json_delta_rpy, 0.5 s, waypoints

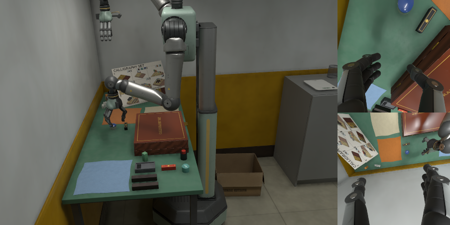R 475 -103 561, 0 0 -100, 0 100 0, 126, tips 0 -75 145, 23 74 147, 0 74 147, -23 74 147. L 425 182 125, 0 1 -100, -85 -52 0, 60, tips 0 40 145, 23 -38 147, 0 -38 147, -23 -38 147. Base. Camera 79 1654 858, 2 -91 -42, -100 -1 -4

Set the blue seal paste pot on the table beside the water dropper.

{"right": {"position": {"x": 0.0, "y": -1.0, "z": -0.1}}, "left": {"position": {"x": 59.9, "y": -138.4, "z": -40.4}, "rotation": {"roll": -0.4, "pitch": -0.2, "yaw": -16.7}, "thumb": {"thumb_x": 0.0, "thumb_y": -0.5, "thumb_z": 0.4}, "index": {"index_x": 0.0, "index_y": 0.2, "index_z": 0.0}, "middle": {"middle_x": 0.0, "middle_y": 0.2, "middle_z": 0.0}, "ring": {"ring_x": 0.0, "ring_y": 0.6, "ring_z": 0.3}}, "base": {"forward": -0.1, "left": 0.1, "turn_left": 0.0}}
